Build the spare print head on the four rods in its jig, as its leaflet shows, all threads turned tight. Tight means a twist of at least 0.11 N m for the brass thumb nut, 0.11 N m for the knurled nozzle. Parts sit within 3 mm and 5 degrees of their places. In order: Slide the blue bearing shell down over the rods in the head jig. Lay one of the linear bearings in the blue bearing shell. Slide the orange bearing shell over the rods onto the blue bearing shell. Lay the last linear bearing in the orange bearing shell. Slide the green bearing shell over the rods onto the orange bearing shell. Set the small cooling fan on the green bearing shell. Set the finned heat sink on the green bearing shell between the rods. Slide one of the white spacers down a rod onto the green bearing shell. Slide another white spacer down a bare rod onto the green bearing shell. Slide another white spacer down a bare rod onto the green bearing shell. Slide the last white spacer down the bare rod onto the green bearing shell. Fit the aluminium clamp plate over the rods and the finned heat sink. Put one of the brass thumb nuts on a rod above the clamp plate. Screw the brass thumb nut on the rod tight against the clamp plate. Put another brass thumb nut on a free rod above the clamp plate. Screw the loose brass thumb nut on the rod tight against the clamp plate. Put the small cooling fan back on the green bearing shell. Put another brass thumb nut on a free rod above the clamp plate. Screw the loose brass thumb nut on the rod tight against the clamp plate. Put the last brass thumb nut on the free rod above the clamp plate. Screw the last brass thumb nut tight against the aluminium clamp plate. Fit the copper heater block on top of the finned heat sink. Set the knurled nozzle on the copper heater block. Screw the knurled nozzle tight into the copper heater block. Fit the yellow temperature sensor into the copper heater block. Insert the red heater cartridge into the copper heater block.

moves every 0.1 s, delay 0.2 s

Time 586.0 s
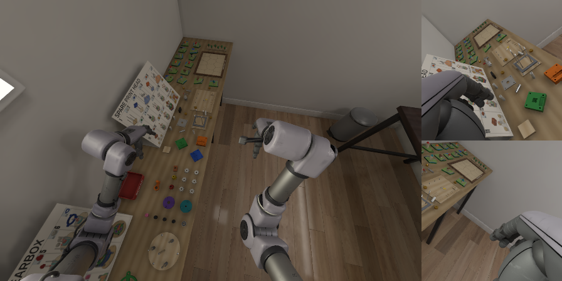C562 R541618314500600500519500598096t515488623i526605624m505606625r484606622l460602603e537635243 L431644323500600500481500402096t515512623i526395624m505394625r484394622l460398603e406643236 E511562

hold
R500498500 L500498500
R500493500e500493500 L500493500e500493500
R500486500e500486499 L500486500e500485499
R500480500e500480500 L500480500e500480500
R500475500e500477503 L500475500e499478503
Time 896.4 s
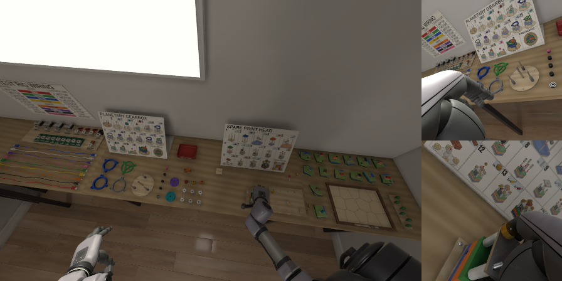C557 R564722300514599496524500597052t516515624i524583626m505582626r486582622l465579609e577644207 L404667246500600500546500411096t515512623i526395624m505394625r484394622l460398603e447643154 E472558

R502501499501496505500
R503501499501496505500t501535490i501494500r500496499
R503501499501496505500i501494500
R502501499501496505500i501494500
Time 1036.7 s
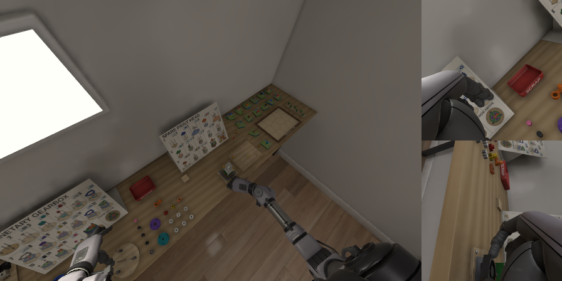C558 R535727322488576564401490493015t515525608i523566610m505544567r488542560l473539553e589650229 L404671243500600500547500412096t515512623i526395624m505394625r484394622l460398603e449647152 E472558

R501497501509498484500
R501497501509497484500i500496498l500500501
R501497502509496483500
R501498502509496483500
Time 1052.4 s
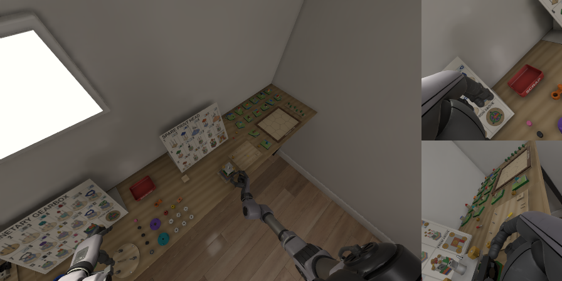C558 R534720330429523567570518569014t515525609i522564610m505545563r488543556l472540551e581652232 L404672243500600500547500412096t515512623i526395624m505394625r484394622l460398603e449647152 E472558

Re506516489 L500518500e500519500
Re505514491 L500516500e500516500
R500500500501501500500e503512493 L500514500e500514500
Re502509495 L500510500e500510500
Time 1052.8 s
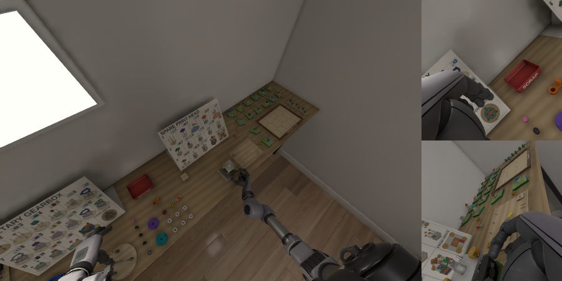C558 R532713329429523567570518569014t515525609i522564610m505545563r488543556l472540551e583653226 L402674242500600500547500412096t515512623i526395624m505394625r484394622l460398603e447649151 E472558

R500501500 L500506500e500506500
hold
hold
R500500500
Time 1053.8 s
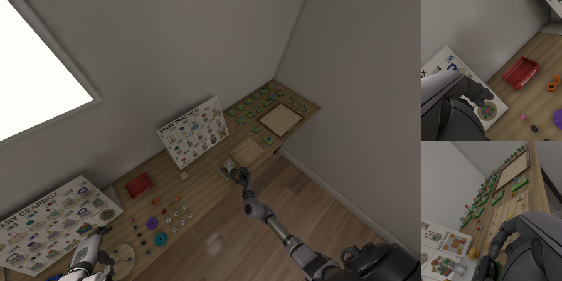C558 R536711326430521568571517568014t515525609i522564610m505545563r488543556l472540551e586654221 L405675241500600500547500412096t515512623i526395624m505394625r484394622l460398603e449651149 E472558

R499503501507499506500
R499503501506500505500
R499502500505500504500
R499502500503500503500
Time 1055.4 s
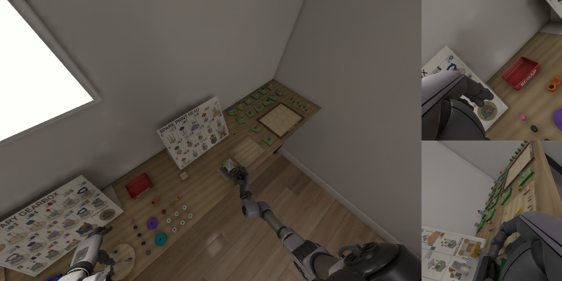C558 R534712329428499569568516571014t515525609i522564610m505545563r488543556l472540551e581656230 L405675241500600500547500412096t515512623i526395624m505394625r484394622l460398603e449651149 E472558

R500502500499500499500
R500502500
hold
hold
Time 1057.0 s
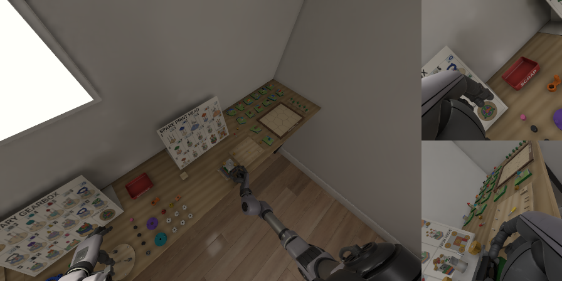C558 R533714330429519568570519568014t515525609i522564609m505545563r488543556l472540551e583656226 L405675241500600500547500412096t515512623i526395624m505394625r484394622l460398603e449651149 E472558

hold
hold
hold
R500500500499500500500
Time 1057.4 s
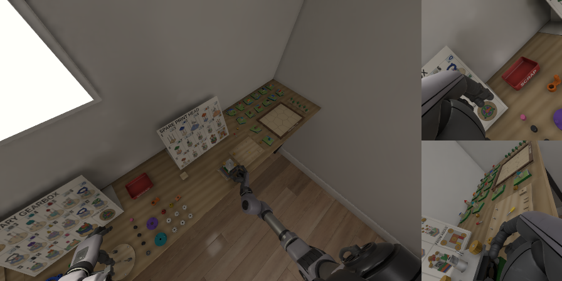C558 R533713330430524567571519568014t515525609i522564609m505545563r488543556l472540551e584655225 L405675241500600500547500412096t515512623i526395624m505394625r484394622l460398603e449651149 E472558

R499500500498500499500
hold
Rt502507498
hold
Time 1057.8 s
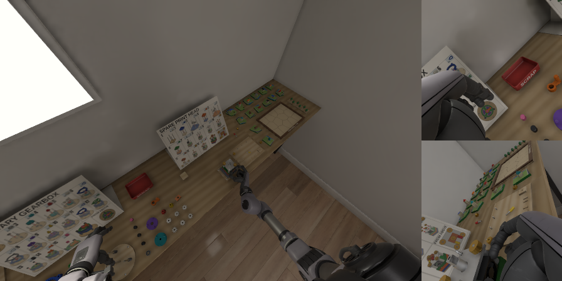C558 R533714330430526566571520568014t515525609i522564609m505545563r488543556l472540551e583655224 L405675241500600500547500412096t515512623i526395624m505394625r484394622l460398603e449651149 E472558

hold
hold
Rt501503499i500497499
R500500500499500500500t499500500i500499500
Rt500499500i500501500
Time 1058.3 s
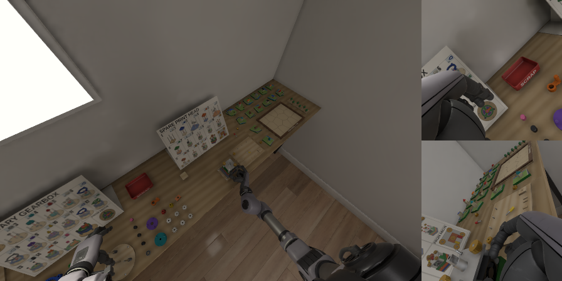C558 R533714330430526566571520567014t516525609i522564609m505545563r488543556l472540551e583655224 L405675241500600500547500412096t515512623i526395624m505394625r484394622l460398603e449651149 E472558

Rt500499500
Rt500499500i500502500
Rt500498500i500502500
Rt500497500i500504500
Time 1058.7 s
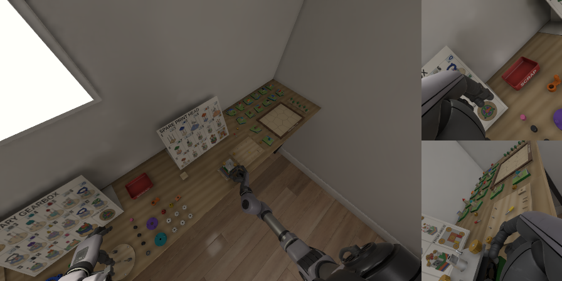C558 R533714330430526566571520567016t515524609i523565609m505545563r488543556l472540551e583655224 L405675241500600500547500412096t515512623i526395624m505394625r484394622l460398603e449651149 E472558

hold
hold
hold
hold
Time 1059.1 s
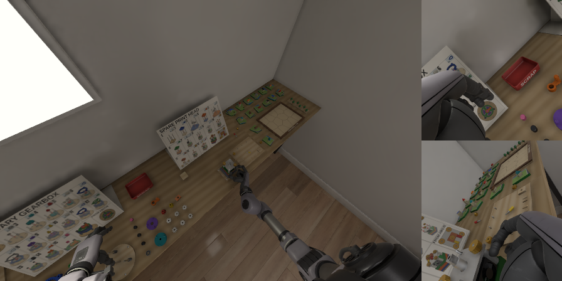C558 R533714330430526566571520567021t515521609i523569609m505545563r488543556l472540551e583655224 L405675241500600500547500412096t515512623i526395624m505394625r484394622l460398603e449651149 E472558

hold
R501500500
R501500499
R502500497i500501500m500499503r500499502l500499502
R504500495t500501499m500499506r500497506l501498505
R505499494m500498507r500497506l501498506
R506498493m500500506r500498506l500499505
R506498493t500501500m500500505r500500505l500500504
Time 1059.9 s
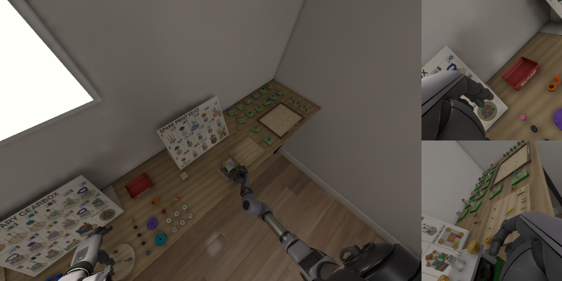C558 R534714329430526566571520567021t515521609i523569609m505544566r488542558l473539553e584655223 L405675241500600500547500412096t515512623i526395624m505394625r484394622l460398603e449651149 E472558

R506498492
R505498494r500500502
hold
hold
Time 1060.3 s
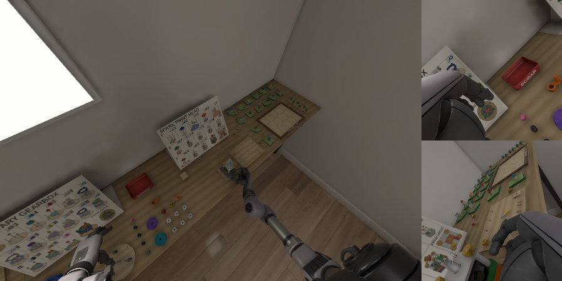C558 R536713326430527566571520567019t515522609i523570609m505544573r489540565l473538559e587654220 L405675241500600500547500412096t515512623i526395624m505394625r484394622l460398603e449651149 E472558

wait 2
Rt500500501i500502502m500500501
Rt500495507i501509510m500501512
Rt500483515i502522516m500514535
Rt500473513i502527512m500537546
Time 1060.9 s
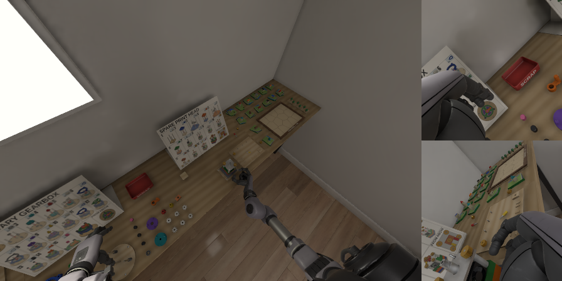C558 R537712325430526566571520567020t515522610i523571611m505543575r489540566l473538559e588654220 L405675241500600500547500412096t515512623i526395624m505394625r484394622l460398603e449651149 E472558

Rt500473506i502521504m500557535
Rm500545515
Rt500492498i501505498m500526501
Rt500497499i500503499
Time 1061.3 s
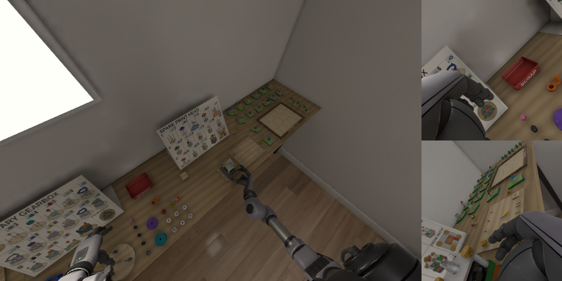C558 R537712325430526566571520567089t515493624i526602626m505590626r489540566l473538559e587654220 L405675241500600500547500412096t515512623i526395624m505394625r484394622l460398603e449651149 E472558

Rm500504499
R501499500500501502500t500507502i499495501m500498500
R507495502497506510500t500511501i499490501m500493500
R514491504494512518500t500513501i499489500m500490500
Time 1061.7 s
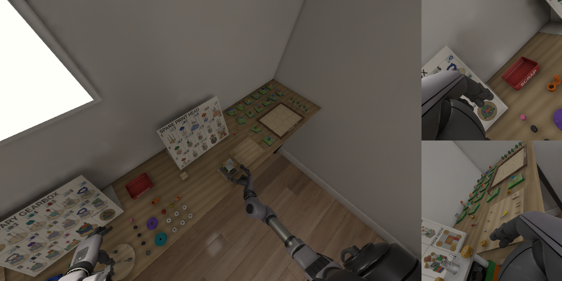C558 R537712325430526566571520567096t515488623i526605624m505606625r489540566l473538559e587654220 L405675241500600500547500412096t515512623i526395624m505394625r484394622l460398603e449651149 E472558

R519488506492516525500t500512500i499490500m500490500
R522487509492519529500t500511500i499490500m500490500
R525488513492522531500t500511500i499490500m500490500
R525490516494523531500t500511500i499490500m500489500
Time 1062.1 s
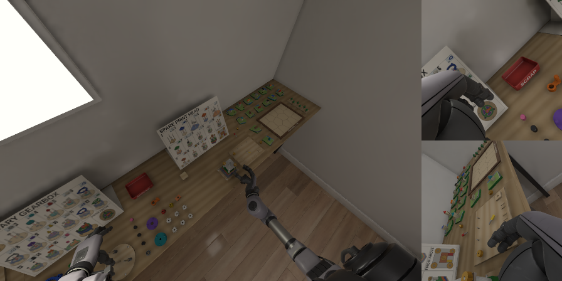C558 R542709327435515575573542554077t515502624i525592625m505595625r489540566l473538559e588653217 L405675241500600500547500412096t515512623i526395624m505394625r484394622l460398603e449651149 E472558

R526492520495525531500t500511500i499490500m500489500
R526495523495526529500t500510500i499490500m500489500
R524498526496527527500t500509500i499489500m500489500
R523500528495528526500t500504500i500495500m500490500
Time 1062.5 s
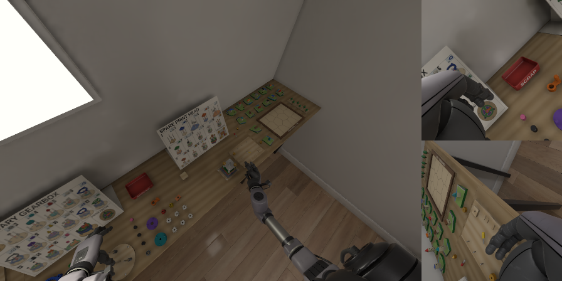C558 R556703335465498594555581523046t515518624i523577625m505580625r489540566l473538559e586654217 L405675241500600500547500412096t515512623i526395624m505394625r484394622l460398603e449651149 E472558

R520503529494529525500t500502500i500495500m500495500
R516506529492529524500t500499500i500499500m500500499
R509508528491529524500t501511498i499493499m500496499r500500499l500500499
R504508528489529525500t500501500i500499500m500498500r500500501l500499500
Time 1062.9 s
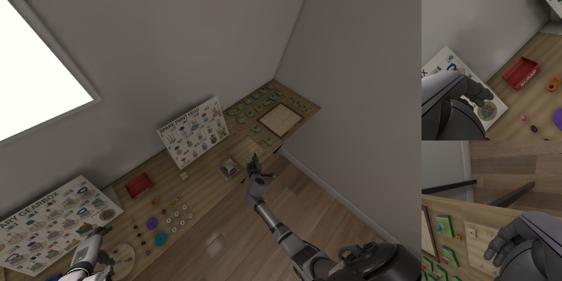C558 R567704347505499600524597500030t515524624i522569625m505569625r489540566l473538559e580656227 L405675241500600500547500412096t515512623i526395624m505394625r484394622l460398603e449651149 E472558

R496507525487528524500t500504499i500498499m500499500r500500501
R490506523486527525500t499497501i500502501m500500501l500500501
R482504521485526525500
R478501519483525526500i500501500
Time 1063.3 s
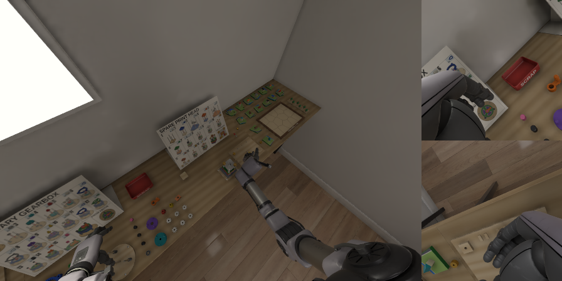C558 R569708358541523588484597482023t515528624i522566625m505568625r489540567l473537559e571657245 L405675241500600500547500412096t515512623i526395624m505394625r484394622l460398603e449651149 E472558

R473497515483523526500r500500499
R471496512483522527500
R470496509483522528500
R471496507484523528500
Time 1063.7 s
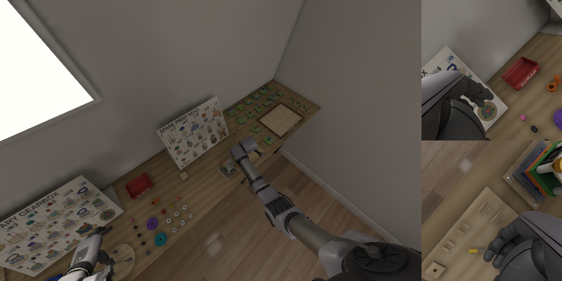C558 R559710364553560560442577474026t515526625i522567625m505567625r489540566l473538560e563651265 L405675241500600500547500412096t515512623i526395624m505394625r484394622l460398603e449651149 E472558

R475499504486524527500
R479503502488525526500
R484506501490527526500
R489508501491527525500
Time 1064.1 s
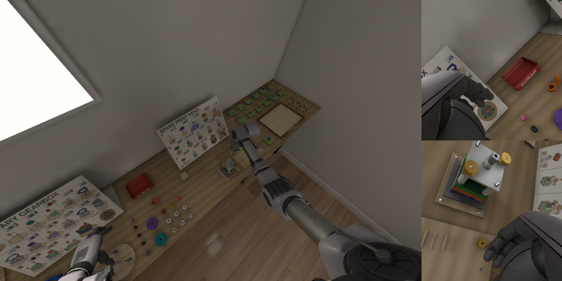C558 R547710365537589528410542487026t515526625i522567625m505567625r489540566l473538560e562643280 L405675241500600500547500412096t515512623i526395624m505394625r484394622l460398603e449651149 E472558

R495509501492525522500
R498507502493523518500
R500506501495518513500
R500504501497512509500
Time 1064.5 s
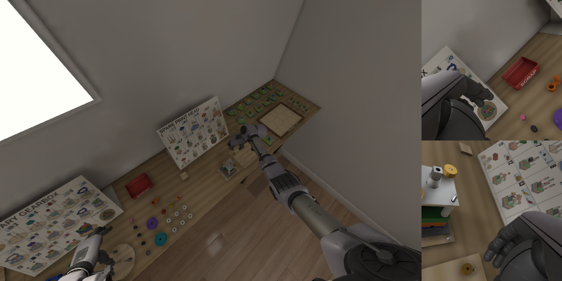C558 R541713365511599505403510521026t515526625i522567625m505567625r489540566l473538560e567640284 L405675241500600500547500412096t515512623i526395624m505394625r484394622l460398603e449651149 E472558

hold
R501501500500502501500
hold
R501500500500500500500
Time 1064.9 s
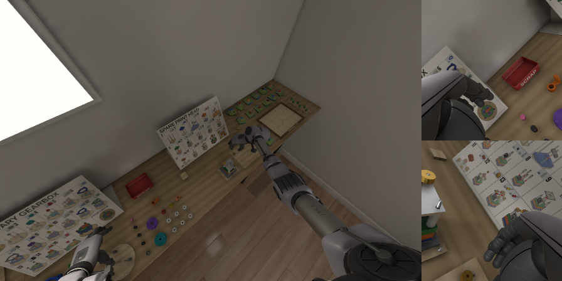C558 R541714366501600500406500535026t515526625i522567625m505567625r489540566l473538560e571639284 L405675241500600500547500412096t515512623i526395624m505394625r484394622l460398603e449651149 E472558

R500504499
R498522494
R496536489
R497527492
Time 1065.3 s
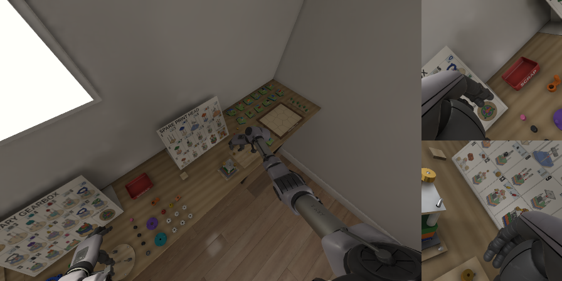C558 R541716365500600501406500535026t515526625i522567625m505567625r489540566l473538560e571640284 L405675241500600500547500412096t515512623i526395624m505394625r484394622l460398603e449651149 E472558

hold
R501500501
hold
Rt500503500i500499500m500497500
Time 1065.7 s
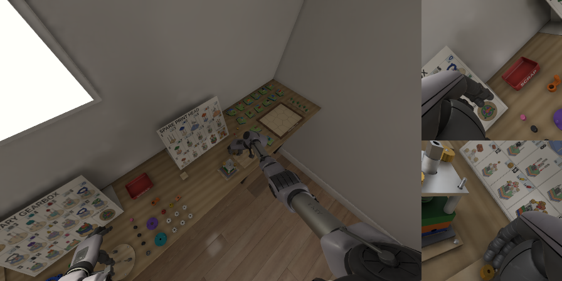C558 R540725363500600500406500535026t515526625i522567625m505567625r489540566l473538560e567638286 L405675241500600500547500412096t515512623i526395624m505394625r484394622l460398603e449651149 E472558

Rt500506500i500496500m500495500
Rt500506500m500494500
Rt500505500i500496501m500499500
R500501500t500505499i500496500
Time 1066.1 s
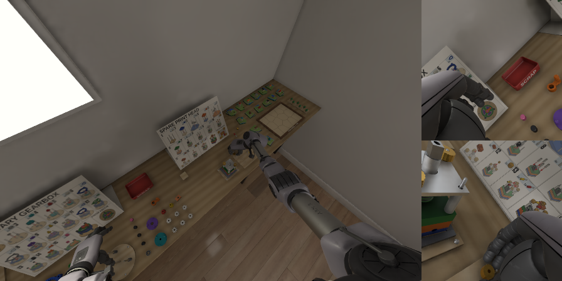C558 R540725363500600500406500535019t515530625i522565625m505564626r489540566l473538560e567638286 L405675241500600500547500412096t515512623i526395624m505394625r484394622l460398603e449651149 E472558

Rt500505500i499495500
R500502500t500501500i500497500m500499500
Rt501504499i500496499m500496499l500500499
R501502499t501509497i500495498m500494498r500500497l500500497
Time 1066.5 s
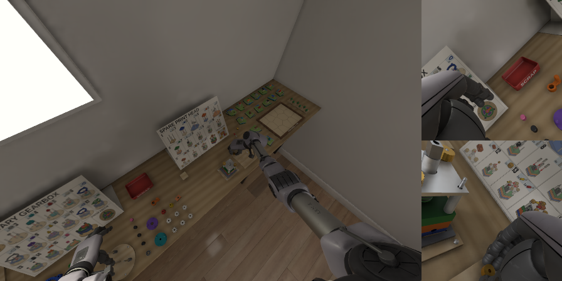C558 R540725363500600500406500535014t515534625i522561626m505564626r489540566l473538560e567638286 L405675241500600500547500412096t515512623i526395624m505394625r484394622l460398603e449651149 E472558

R501501499t501513495i500494497m500494497
Rt501511496m500496498r500500497l500500497
Rt501509497i499493498m500495498r500500497
Rl500500498
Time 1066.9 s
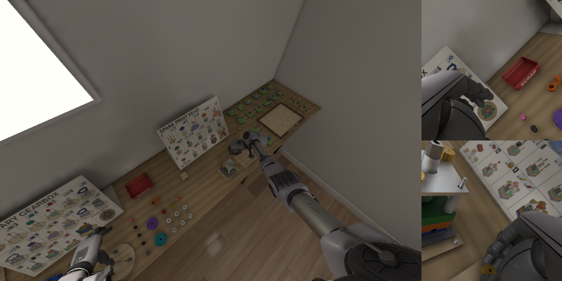C558 R540725363500600500406500535010t515536624i522561625m505561625r489540563l473538557e566638286 L405675241500600500547500412096t515512623i526395624m505394625r484394622l460398603e449651149 E472558

Rr500500497l500500498
Rm500496499r500501497l500501498
hold
R500499499r500501498l500501498
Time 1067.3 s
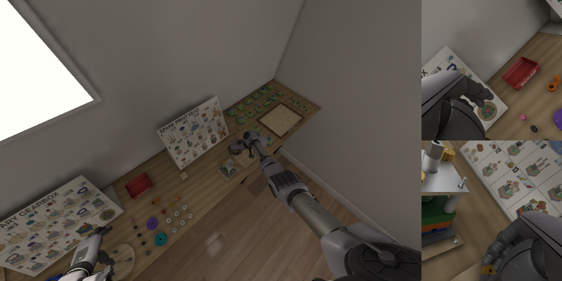C558 R540725363500600500406500535010t515535624i522560625m505561625r489540559l473538554e567638286 L405675241500600500547500412096t515512623i526395624m505394625r484394622l460398603e449651149 E472558

R498488497500496500500
R496473494500491500500
R492462487500482500500t501510497r500501499l500501499
R487459480499473500500t501511497m500495498
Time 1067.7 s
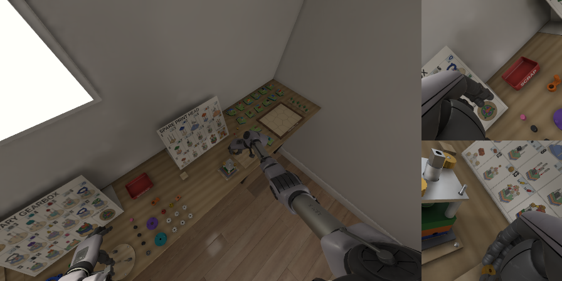C558 R539721362500600501405500531010t515536624i522560625m505561625r488541557l473539552e568639284 L405675241500600500547500412096t515512623i526395624m505394625r484394622l460398603e449651149 E472558

R484460477499469500500r500501499l500501499
R483463477499468500500
R485471477499470501500i499493498
R486478480499473501500
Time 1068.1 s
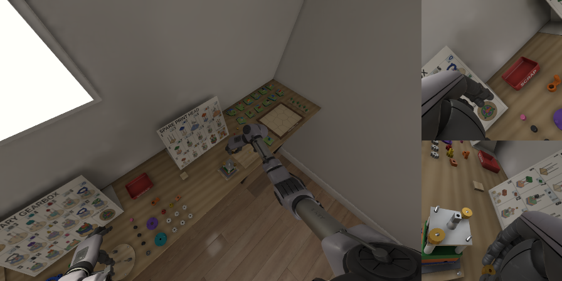C558 R534704354501600501400501493010t515536624i522560625m505561625r488543556l472540551e572642280 L405675241500600500547500412096t515512623i526395624m505394625r484394622l460398603e449651149 E472558

R490489486499480500500
R492499491499486500500
R496504495499493500500
hold
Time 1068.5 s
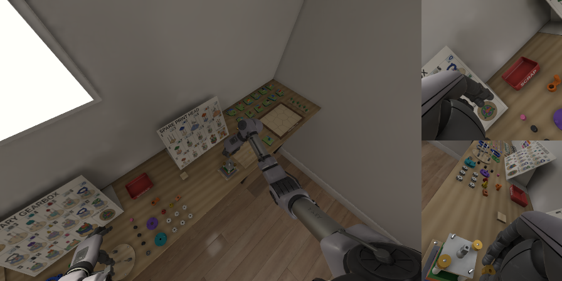C558 R529697346500600501408501461010t514536624i522560625m505560625r488543556l472540551e568642281 L405675241500600500547500412096t515512623i526395624m505394625r484394622l460398603e449651149 E472558

R500500500499500500500
hold
hold
R503507497
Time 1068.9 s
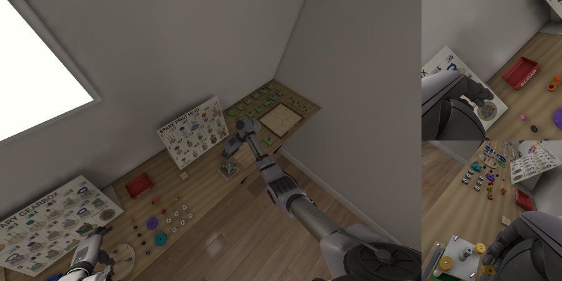C558 R528698345500600500410500456010t514536624i522560625m505560625r488543556l472540551e566642281 L405675241500600500547500412096t515512623i526395624m505394625r484394622l460398603e449651149 E472558

R506512494
R505510494
hold
hold
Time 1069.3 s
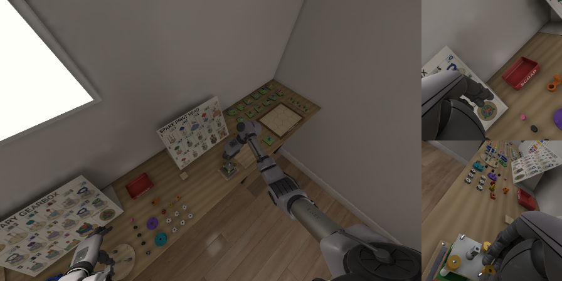C558 R530701343500600499410500456010t514536624i522560625m505560625r488543556l472540551e566642280 L405675240500600500547500412096t515512623i526395624m505394625r484394622l460398603e449651149 E472558

hold
hold
R500502500
R500504500
R500505500
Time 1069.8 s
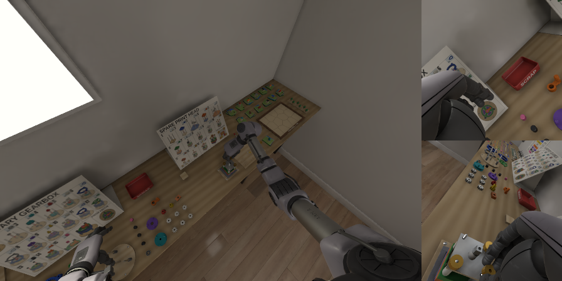C558 R530701343500600500410500456010t514536624i522560625m505560625r488543556l472540551e567643280 L405675241500600500547500412096t515512623i526395624m505394625r484394622l460398603e449651149 E472558

R500500499
hold
hold
hold
